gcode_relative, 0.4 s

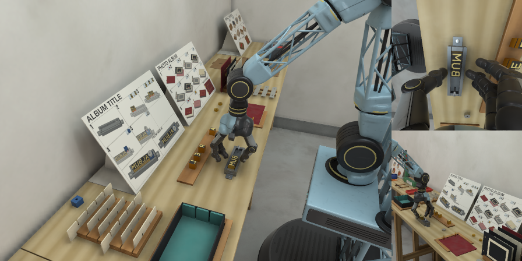R 447 140 49, -1 0 -100, 99 11 -1, 41, tips 0 -33 176, 30 51 178, 0 31 178, -30 51 178. Base. Camera 208 931 681, 38 -75 -54, -90 -44 0

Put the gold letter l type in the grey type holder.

G91 G1 X8.7 Y5.8 Z28.2 A0.0 B0.0 C0.0 S40.5
